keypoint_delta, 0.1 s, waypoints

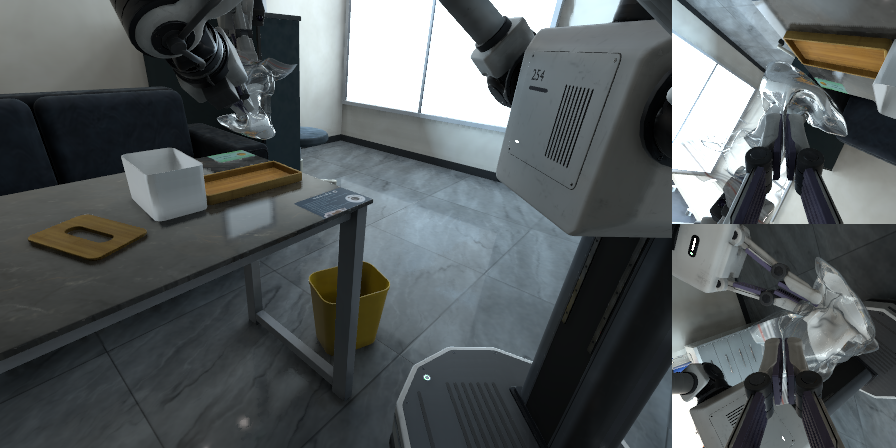R -139 22 614, 31 64 -71, -25 77 59, 2. L -142 85 567, 11 51 86, -90 42 -14, 2. Camera 1096, 2 45 89, 100 -4 0

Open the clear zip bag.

R500500501500502501502495496 L506485501508522483495520489
